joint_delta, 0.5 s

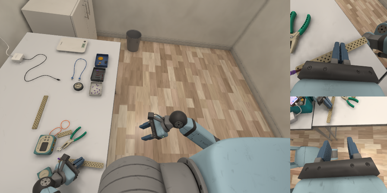R joints 15 -1 -60 104 -138 69 -35, 310 212 207, -13 77 -63, 99 17 0, 46. L joints -37 7 42 100 88 -74 84, 210 514 43, 65 -53 -54, -63 -78 0, 2. Torso joints 423. Camera 61 308 871, 56 -13 -82, -2 -99 14

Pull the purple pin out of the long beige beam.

L470457502650460537631498
